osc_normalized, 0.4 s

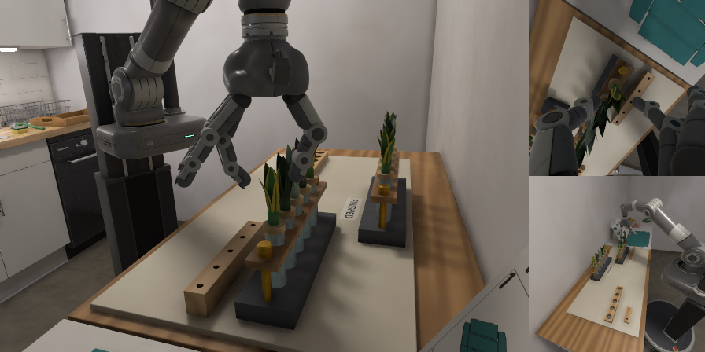R 754 -98 227, 0 -3 -100, -53 -85 2, 54, tips 0 -40 176, 30 117 163, 0 37 178, -30 118 163. Camera 1143 -422 380, -74 60 -30, 64 77 -5

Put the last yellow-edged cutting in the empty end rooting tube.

[-0.002, 0.001, 0.303, 0.000, 0.000, 0.000, 0.20, 0.000, 0.000, 0.000, 0.000, 0.012, -0.005, 0.000, 0.000, 0.000, 0.000, 0.014, -0.014]
